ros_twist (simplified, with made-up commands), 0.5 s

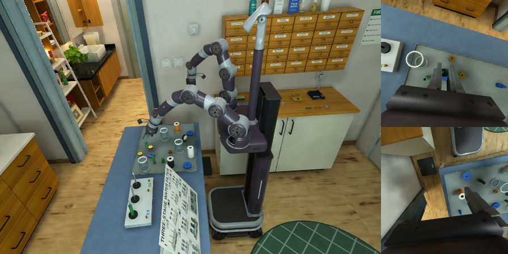R 300 -370 301, 0 0 -100, 0 100 0, 94. L 640 15 181, 53 3 -85, 7 -100 1, 17. Base. Camera 307 1186 1111, 2 -81 -59, -100 2 -6

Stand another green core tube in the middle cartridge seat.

right_twist: {linear: {x: 0.000, y: 0.001, z: 0.000}, angular: {x: 0.00, y: 0.00, z: 0.00}}
right_gripper: {position: 0.094}
left_twist: {linear: {x: 0.021, y: 0.230, z: 0.048}, angular: {x: 0.01, y: 0.00, z: 0.38}}
left_gripper: {position: 0.010}
cmd_vel: {linear: {x: 0.000, y: 0.000}, angular: {z: 0.000}}
